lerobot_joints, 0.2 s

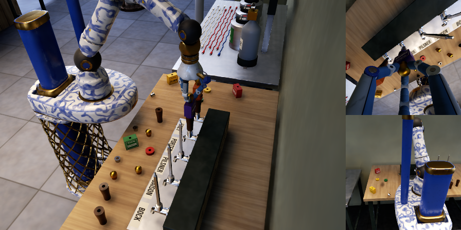R joints -26 27 -45 92 20 69 132, 525 -59 304, 0 0 -100, -91 -42 0, 21, tips 0 -17 145, 19 7 146, -13 12 146. Torso joints 573. Base. Camera 763 -865 941, -27 70 -66, 94 33 -4
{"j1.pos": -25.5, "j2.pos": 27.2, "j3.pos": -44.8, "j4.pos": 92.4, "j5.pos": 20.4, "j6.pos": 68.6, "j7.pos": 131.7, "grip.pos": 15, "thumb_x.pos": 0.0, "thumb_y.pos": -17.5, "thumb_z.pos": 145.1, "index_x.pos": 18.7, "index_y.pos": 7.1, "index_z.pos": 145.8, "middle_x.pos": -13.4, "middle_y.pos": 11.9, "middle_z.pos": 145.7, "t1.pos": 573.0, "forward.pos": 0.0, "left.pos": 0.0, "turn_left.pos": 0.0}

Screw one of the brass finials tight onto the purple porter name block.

{"j1.pos": -26.0, "j2.pos": 27.4, "j3.pos": -45.6, "j4.pos": 92.4, "j5.pos": 20.8, "j6.pos": 68.8, "j7.pos": 135.0, "grip.pos": 4, "thumb_x.pos": 0.0, "thumb_y.pos": 6.9, "thumb_z.pos": 130.3, "index_x.pos": -18.1, "index_y.pos": -4.1, "index_z.pos": 120.8, "middle_x.pos": 13.7, "middle_y.pos": -13.5, "middle_z.pos": 120.7, "t1.pos": 573.1, "forward.pos": -0.1, "left.pos": 0.0, "turn_left.pos": 0.0}
